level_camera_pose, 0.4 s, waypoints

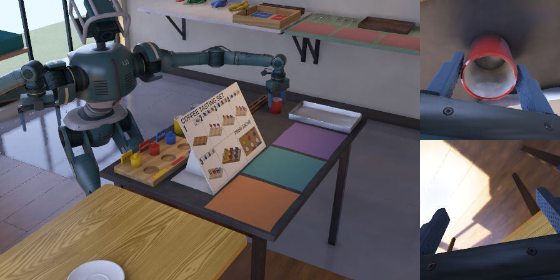R -614 794 1612, -1 100 0, 93 1 37, 110. L 317 960 2184, 0 100 1, 84 0 55, 64. Base. Camera 1007, 0 47 88, 100 0 0
R347698653499600500593501537110 L579740796500600501584500555064 B500500500

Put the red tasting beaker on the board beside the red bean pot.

L579740796500600501584500555052
